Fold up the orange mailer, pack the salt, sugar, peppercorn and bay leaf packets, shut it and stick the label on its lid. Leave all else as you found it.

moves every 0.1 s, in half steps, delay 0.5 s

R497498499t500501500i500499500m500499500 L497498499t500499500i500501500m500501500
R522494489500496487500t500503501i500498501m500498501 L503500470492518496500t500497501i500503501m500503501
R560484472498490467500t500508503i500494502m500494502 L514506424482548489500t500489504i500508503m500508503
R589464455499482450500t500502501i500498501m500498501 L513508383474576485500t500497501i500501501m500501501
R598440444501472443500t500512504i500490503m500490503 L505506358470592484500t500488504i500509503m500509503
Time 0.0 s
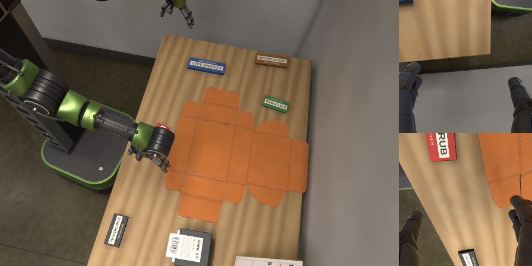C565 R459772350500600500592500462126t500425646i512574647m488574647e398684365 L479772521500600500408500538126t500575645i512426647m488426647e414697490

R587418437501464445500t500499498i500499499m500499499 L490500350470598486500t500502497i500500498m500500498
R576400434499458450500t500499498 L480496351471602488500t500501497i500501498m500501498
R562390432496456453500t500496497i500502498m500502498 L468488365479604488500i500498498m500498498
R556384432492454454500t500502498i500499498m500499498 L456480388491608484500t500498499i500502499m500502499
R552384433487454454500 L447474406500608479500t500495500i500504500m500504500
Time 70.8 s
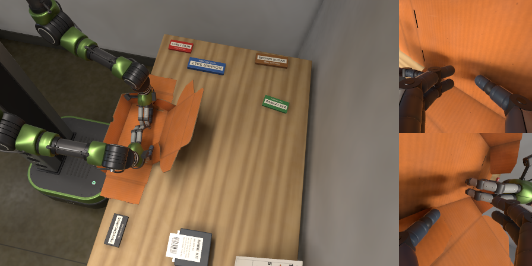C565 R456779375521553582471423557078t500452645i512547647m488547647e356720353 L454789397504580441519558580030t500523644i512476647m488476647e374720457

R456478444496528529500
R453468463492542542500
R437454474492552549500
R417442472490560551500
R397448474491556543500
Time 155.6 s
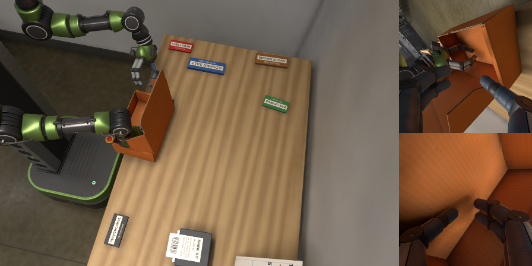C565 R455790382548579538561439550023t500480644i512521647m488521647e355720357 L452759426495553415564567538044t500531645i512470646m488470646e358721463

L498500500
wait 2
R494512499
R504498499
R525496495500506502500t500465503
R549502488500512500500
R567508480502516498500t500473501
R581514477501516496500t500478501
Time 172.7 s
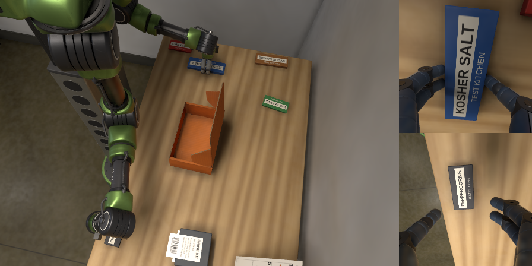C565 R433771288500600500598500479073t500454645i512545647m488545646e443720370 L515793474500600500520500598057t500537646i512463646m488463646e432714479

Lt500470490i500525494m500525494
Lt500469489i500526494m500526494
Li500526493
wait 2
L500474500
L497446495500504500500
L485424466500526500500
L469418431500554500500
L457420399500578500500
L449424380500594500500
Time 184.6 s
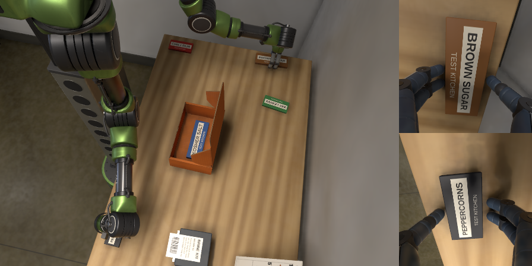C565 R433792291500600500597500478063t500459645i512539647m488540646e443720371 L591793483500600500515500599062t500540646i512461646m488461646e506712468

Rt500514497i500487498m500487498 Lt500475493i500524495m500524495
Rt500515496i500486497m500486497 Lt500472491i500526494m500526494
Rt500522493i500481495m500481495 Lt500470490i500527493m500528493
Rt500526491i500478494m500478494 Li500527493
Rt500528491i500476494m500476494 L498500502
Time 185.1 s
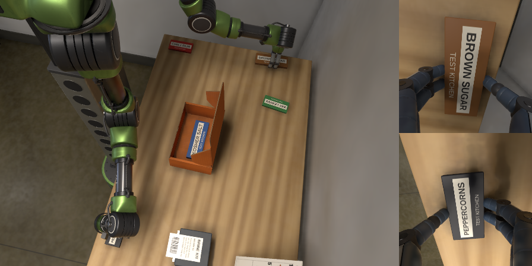C565 R433793291500600500597500478050t500467645i512534647m488534646e443720371 L591793483499600500515500599052t500534644i512464646m488464646e506712468

Rt500528490i500476493
Ri500475493
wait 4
R496498503
hold
hold
hold
R498472502 L498474500
R504444499500498500500 L491450498500502500500
R525414495500482500500 L463434481500514498500
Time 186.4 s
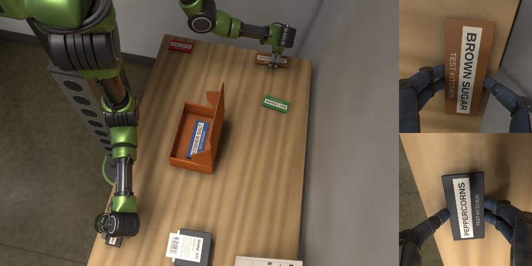C565 R433792291500600500597500478048t500469644i512533646m488533646e443720371 L591793483499600500515500599051t500533644i512465646m488465646e506712468

R551398487500466500500 L424436461500526498500
R576392484500448500500 L390446441500540500500
R596396482500436500500 L369454431500546500500
R616410488502428500500 L360462425500550500500
R630428497502424498500 L358464425500552500500
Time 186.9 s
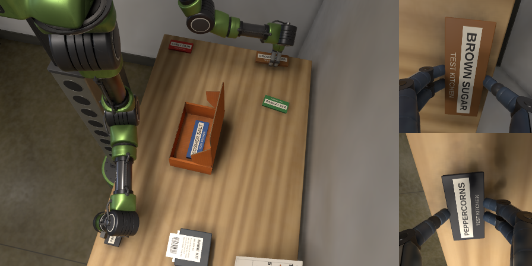C565 R433787291500600500598500478048t500469644i512533646m488533646e443720372 L591788483500600500516500599051t500533644i512465646m488465646e505713468

R640446516502424498500 L358466425500552502500
R642460534500424498500 L358466425498552502500
R638476557500426498500 L358466425498552502500
R632488575502428498500 L358466425498552500500
R628496586502432498500 L358464425498552500500
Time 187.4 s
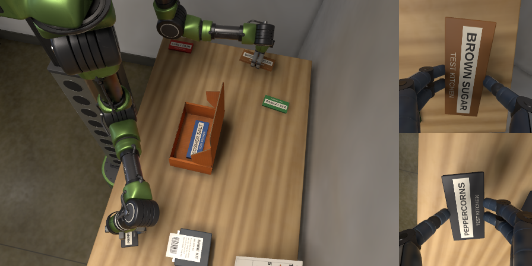C565 R451767288499600500598501518048t500469644i512533646m488533646e441720372 L568778471500600500543500590051t500533644i512465646m488465646e478720467

R620498585502436498500 L358466425498552500500
R585500564502454498500 L357466423498552502500
L359468423498554502500
R517502513 L361470419498558502500
L362474416498562502500
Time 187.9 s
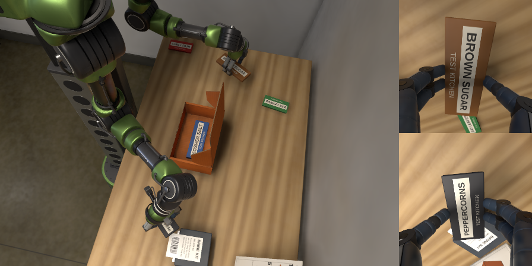C565 R479760297499600500577501564048t500469644i512533646m488533646e436720371 L540772455500600501572499569051t500533644i512465646m488465646e450719475

L367480409498564502500
L373484402498566502500
L394488383498562502500
L417492366498554502500
L453498352498544502500
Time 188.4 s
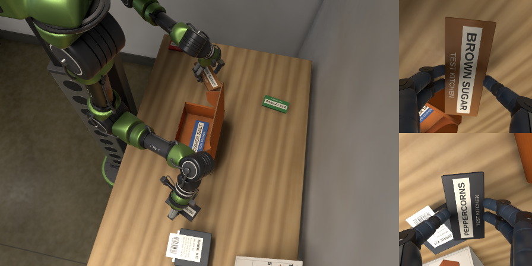C565 R492760307499600500558501581048t500469644i512533646m488533646e433720369 L512765439501600501593499538051t500533644i512465646m488465646e441713498

L483502348498534502500
L516506352498524502500
L540508359498518502500
R498498502 L557516372498514502500
L564528387498510500500
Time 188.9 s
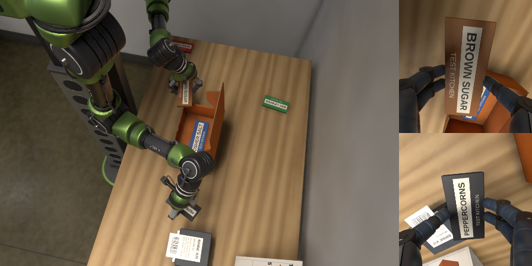C565 R493760307500600500558500581048t500469644i512533646m488533646e433720369 L491762417501600501600499496051t500533644i512465646m488465646e461714504

L559552418
L551576451498504498500
L536596478
L523602493
L510590500
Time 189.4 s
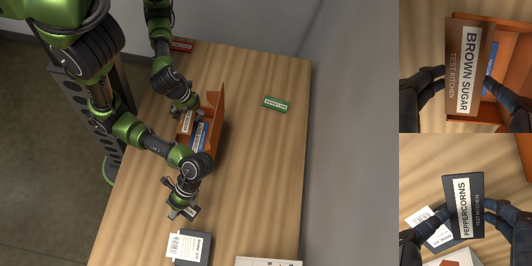C565 R493761306500600500558500581048t500469644i512533646m488533646e433720369 L496764388499600501598501480051t500533644i512465646m488465646e465720478

L503568504
L498540502
L498520502
L498506502
hold
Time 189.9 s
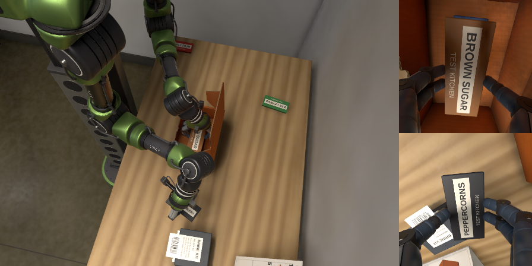C565 R493761307500600500558500581048t500469644i512533646m488533646e433720369 L505781379500600501598501478051t500533644i512465646m488465646e467721466

hold
hold
hold
Lt500472491i500526493m500526493
Lt500473492i500525494m500525494
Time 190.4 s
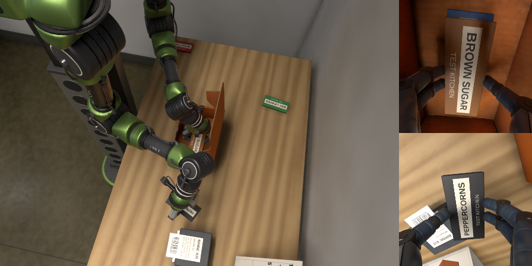C565 R493761307500600500558500581048t500469644i512533646m488533646e433720369 L505788379500600500598500478051t500533644i512465646m488465646e467721466

Lt500479495i500520496m500520496
Rt500527491m500475493 Lt500484497i500516497m500516497
Lt500492499i500508499m500508499
Lt500499500i500501500m500501500
Lt500501500i500498500m500498500
Lt500502500i500497500m500497500
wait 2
Lt500502500i500498500m500498500
Li500498500
Lt500503500m500498500
Lt500503500
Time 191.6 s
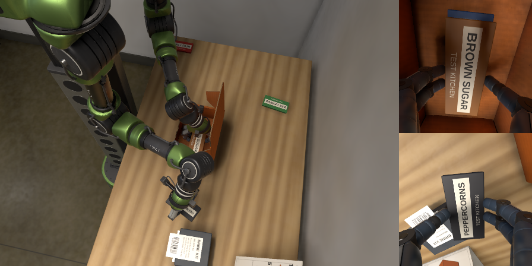C565 R493761307500600500558500581048t500469644i512533646m488533646e433720369 L505788379500600500598500478057t500537645i512462646m488462646e467721466

Li500499500
hold
L498484502
L496454503
R489498525500488500500 L490422502
R469498568500464500500 L478396504
R449500609500440500500 L459390521500498500500
R437498631500420500500 L440394547
R432498637500406498500 L429418582502494500500t500502500i500498500m500498500
R434496634500394498500 L428448617502490502500
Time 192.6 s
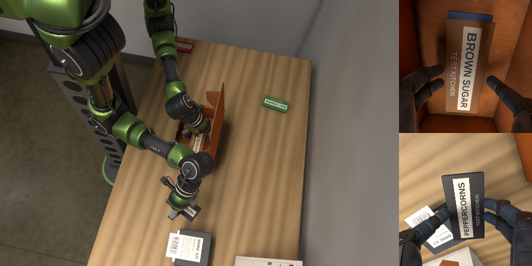C565 R493761307500600500558500581048t500469644i512533646m488533646e433720369 L505786379500600500598500478063t500541645i512460646m488460646e467721467

R444498626502390500500 L438474635502486502500t500503500i500498500m500498500
R465498618502396500500 L458490642500482502500
R486500609502402500500 L477496637500480502500i500498500m500498500
R511502610502406500500 L507500633502472502500
R529504612502406500500 L532502632502464502500i500499500m500499500
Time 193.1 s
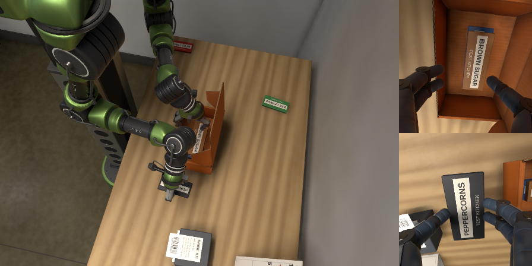C565 R484761326499600500522501598048t500469644i512533646m488533646e408713375 L497765385500600499598499479064t500541645i512460646m488460646e466721473

R550508614502408500500 L563506628502454500500t500502500i500498500m500498500
R570512612502412500500 L592510620502442500500t500501500i500499500m500499500
R586516609502418500500 L619514600502436500500t500502500i500498500m500498500
R595518605502422500500 L637518578502434500500
R594532587502434500500 L646518545502438498500
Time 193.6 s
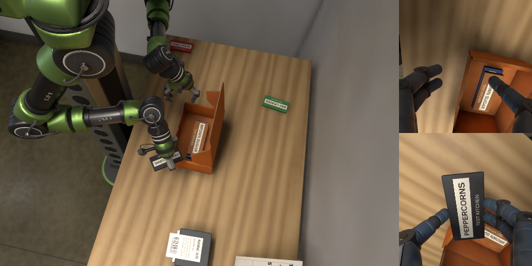C565 R477760350500600499452501588048t500469644i512533646m488533646e385699350 L489762412500600499600500492069t500544645i512457646m488457646e463716499

R586554562502450500500 L652520513502444498500
R570578532502468500500 L653520491502450498500
R551594512 L655520478502452498500
R531590502 L654518472502454498500
R514576499 L652518473502454498500
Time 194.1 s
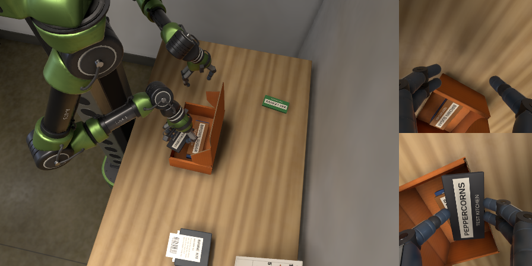C565 R491763372500600499410500544048t500469644i512533646m488533646e402707335 L507764435499600500595501530072t500545645i512456646m488456646e446712502

R504550499 L650518473502456498500
R500528500 L650518473502456498500
L650516473502456498500t500501500i500499500m500499500
L648516473500456498500
L648516473500456498500
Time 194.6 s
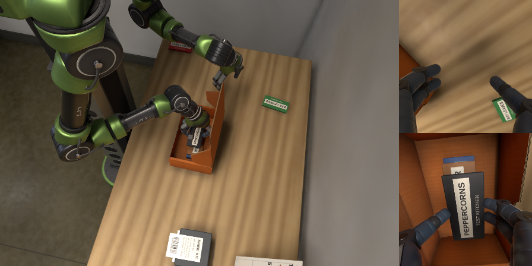C565 R504778380499600499402500522048t500469644i512533646m488533646e412713343 L538769435499600500578501562073t500546645i512455646m488455646e457720477

L648518473500454498500
R498498500 L618512480500464498500
L571506487500478498500
hold
hold
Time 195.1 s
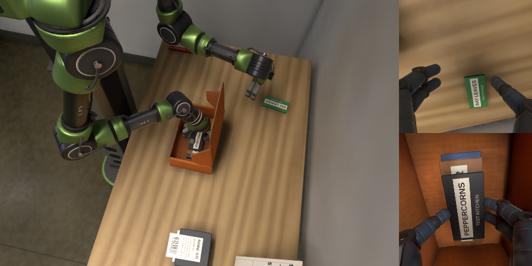C565 R505784379500600500402500522048t500469644i512533646m488533646e412714344 L568773429499600500555500584074t500546645i512455646m488455646e485718458

hold
L496498501500500500500
hold
hold
Rt500525492m500476493 L500526500
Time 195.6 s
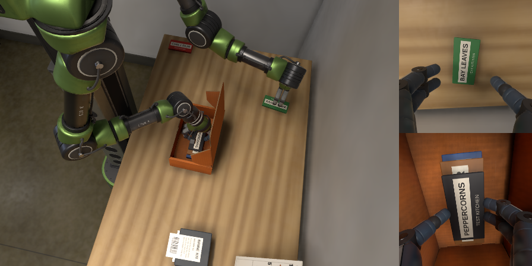C565 R505784379500600500402500522048t500469644i512533646m488533646e412714344 L590776425500600500535500594074t500546645i512455646m488455646e507709448

Rt500522494i500479494m500479494 L502550502t500498500i500501500m500501500
Rt500516497i500484496m500484496 L502572502t500499500
Rt500510499i500489498m500490498 L502576502t500497500i500503500m500503500
Rt500504500i500497500m500497500 L500570500t500494500i500505500m500505500
Rt500501499i500501500m500501500 L498558500t500496500i500503500m500503500
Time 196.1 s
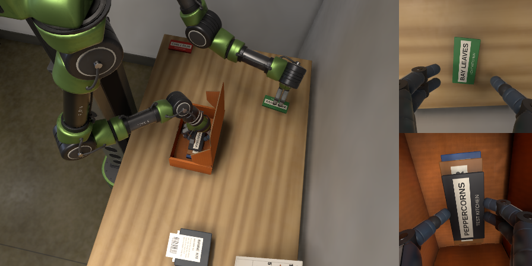C565 R505784379500600500402500522048t500469644i512533646m488533646e412714344 L590775425500600500535500594074t500546645i512455646m488455646e507709448

Rt500500499i500503500m500503500 L498536500t500493500i500505500m500505500
Rt500499499i500503500m500503500 Lt500485498i500512499m500512499
Lt500500501i500501500m500501500
Rt500497500i500503500m500503500 Lt500501500i500500501m500500501
Ri500502500m500502500 Lt500506501i500498501m500498501
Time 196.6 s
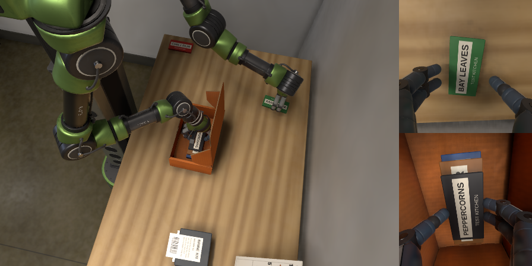C565 R505784379500600500402500522050t500466645i512533646m488533646e412714344 L590788425499600500535500594069t500544645i512457646m488457646e511706446

Rt500497500
Rt500497500 Lt500501500
R498496500t500498501
R498472500t500498501 Lt500492499i500506499m500506499
R494446501 Lt500482497i500513498m500513498
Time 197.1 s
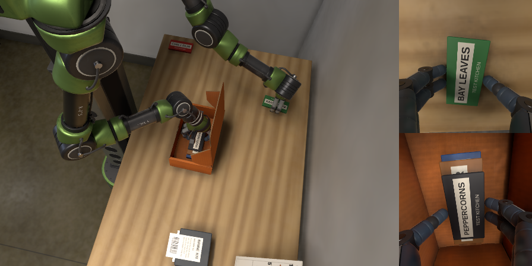C565 R505784379500600500402500522055t500465644i512537646m488537646e412714344 L590793425500600500535500594056t500536645i512463646m488463646e513705445

R483418506 Lt500472492i500522495m500522495
R467406507500502500500 Lt500470490i500525494m500525494
R446404495500516500500 Lt500470489i500527493m500527493
R430412478500534500500 Lt500472490i500528493m500528493
R416434452500558502500 Lt500471490
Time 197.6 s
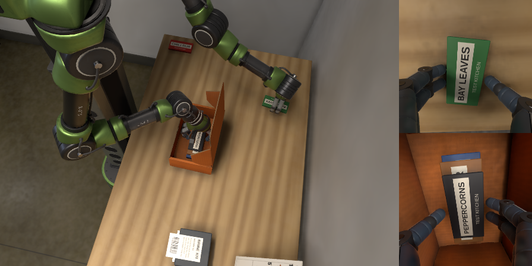C565 R505782379500600500402500522061t500460645i512538646m488538646e412714344 L590793425500600499535501594054t500536645i512464646m488464646e513705445

R410454431500578502500 Lm500527493
R409468417498592500500
R413474416498592500500
R438482437498568500500
hold
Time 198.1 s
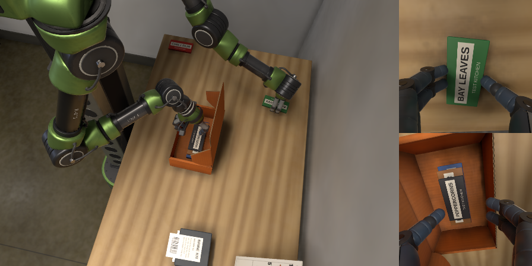C565 R496764378500600500405500532061t500460645i512538646m488538646e408710338 L590793425500600499535501594047t500531644i512467646m488467646e513705445

R487496488498516500500
hold
hold
hold
L498472502
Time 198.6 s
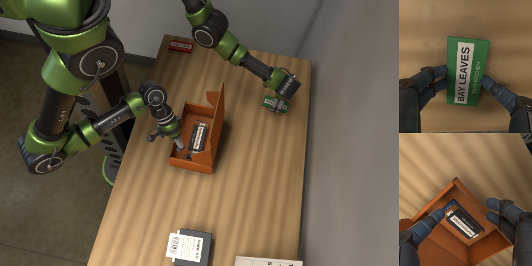C565 R480758363500600501436500577061t500460645i512538646m488538646e397702330 L590793425500600500535500594047t500531644i512467646m488467646e513705445

L495446507
L473426528500510500500
L444422556500520500500
L415424583500532500500
L400424600500538500500
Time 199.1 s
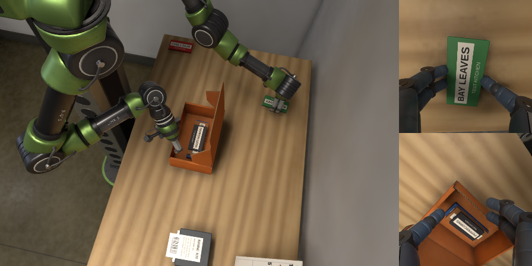C565 R479758362500600500439500580061t500460645i512538646m488538646e396701330 L590793425500600500535501594047t500531644i512467646m488467646e513705445

L392426608500542500500
L390428611502542500500
L388428611502542500500
L393430606502542500500
L418448578500532500500
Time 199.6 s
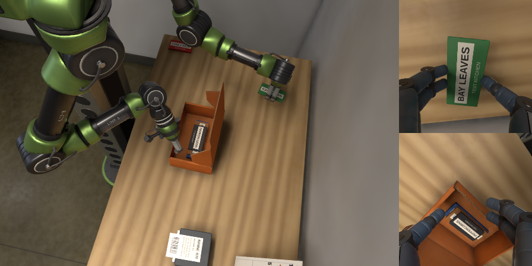C565 R480758362500600500439500580061t500460645i512538646m488538646e396701330 L582779433500600499545501589047t500531644i512467646m488467646e499713453

L452470547
hold
hold
R500500500 L500500502502500502500
hold
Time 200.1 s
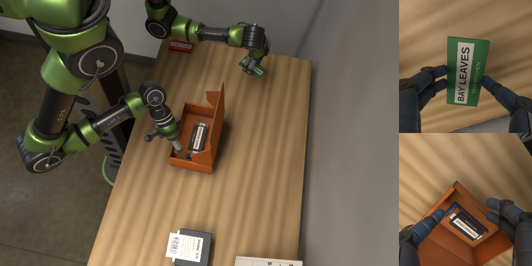C565 R479758362500600500439500580061t500460645i512538646m488538646e396701330 L560764455500600500569500572047t500531644i512467646m488467646e469721468

hold
L498498500
B497498500
B489494499
B477487499
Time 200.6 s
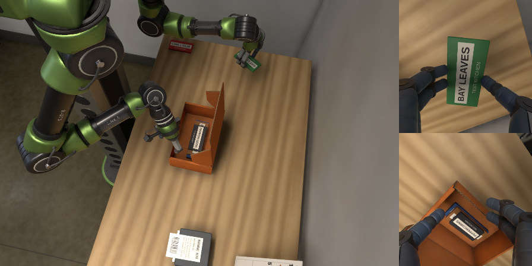C565 R479758362500600500439500580061t500460645i512538646m488538646e396701330 L557762459500600500573500569047t500531644i512467646m488467646e462721470

B465479498
B455473498
B449470497
B447469497
B449470497
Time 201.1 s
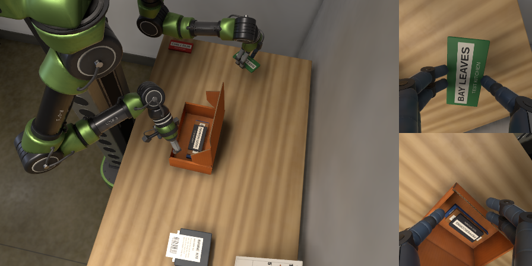C565 R477758361500600500440500580061t500460645i512538646m488538646e394701330 L554763458499600500573500569047t500531644i512467646m488467646e460721470

B455474498
B465480498
B477486499
B489494499
hold
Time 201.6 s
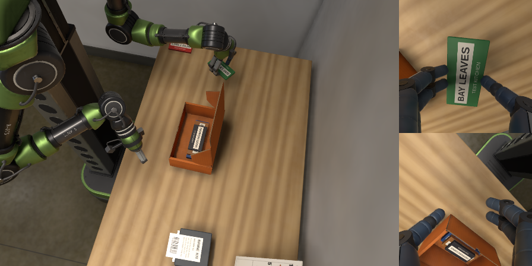C565 R447758351500600500440500580061t500460645i512538646m488538646e368701321 L526762447500600500573500568047t500531644i512467646m488467646e435721461

hold
hold
hold
hold
R525482494510502498500t500501500i500499500m500499500 L467492481500512500500
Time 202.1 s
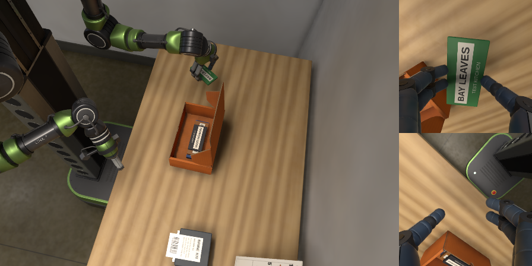C565 R432758346501600500441500580061t500460645i512538646m488538646e349702316 L511762441500600501574499567047t500531644i512467646m488467646e418721455

R561466488518506498500i500500501m500500501 L445492465500522500500
R593452485526508496500 L423490450500532500500
R614440480530510495500t500504500i500497500m500497500 L404488439500540500500
R632430475535510492500t500502501i500498500m500498500 L392486428498546500500
R644422468539512491500t500506499i500495499m500495499 L388488412498554500500
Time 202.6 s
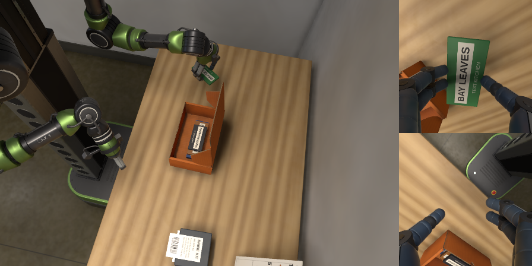C565 R433758346500600500441500580061t500460645i512538646m488538646e349701316 L512762442500600500574500567047t500531644i512467646m488467646e418721455

R647420463541512491500t500501500i500499500m500499500 L401490397498558500500
R650420464541512493500i500499500 L440498380498562500500
R650420466541512493500t500499500i500499500m500499500 L482508367498562502500
R648422467541512493500i500499500m500499500 L526516361498560502500
R646430467541512493500m500499500 L555520363498556502500
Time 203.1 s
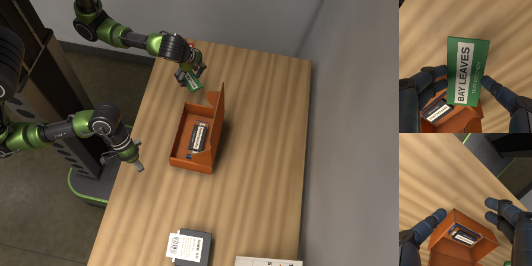C565 R454747344503598520446485583056t500463646i512537647m488537647e356711343 L495760430500600501588499547047t500531644i512467646m488467646e407719462

R639468469547512489500t500505500i500496500m500496500 L571524369498552500500
R623518472553508488500t500503500i500497500m500497500 L575530379498548500500
R584582481552506486500t500507499i500494499m500494499 L569548407498536498500
R544628488548502485500t500501500i500499500m500499500 L561564435498524498500
R514660497542500485500 L545576465
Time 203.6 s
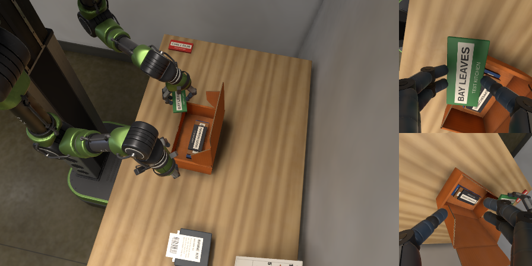C565 R485731338511588547451463579053t500464645i512535647m488535646e395721347 L488761405500600501600500506047t500531644i512467646m488467646e409719467

R498664500537500483500 L533578484
R495622503526502488500 L518568496t500472491i500527492
R495570503 L510552500
R495528503 L504536501
L500524502
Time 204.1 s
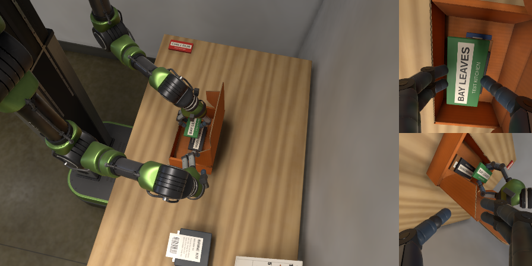C565 R505741334518565574450441564044t500469645i512530646m488530646e412719339 L501770385500600501598500479047t500531644i512467646m488467646e424721451

hold
hold
L498506502
hold
hold
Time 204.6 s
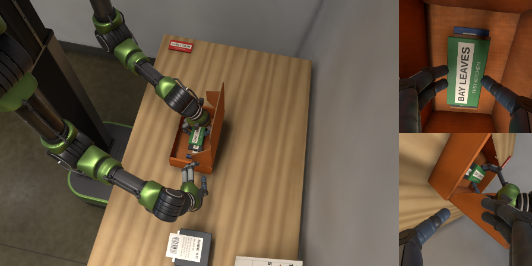C565 R505759334522552582447436555046t500468645i512531647m488531646e408720340 L505782383500600500598500478047t500531644i512467646m488467646e427720449

hold
hold
R500498502
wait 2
R494500530 L498510502
R489500560501502504500 L498516502
R482502586501504506500
R484500592502506510500
R496502593503510516500 Lt500470489i500525493m500525493
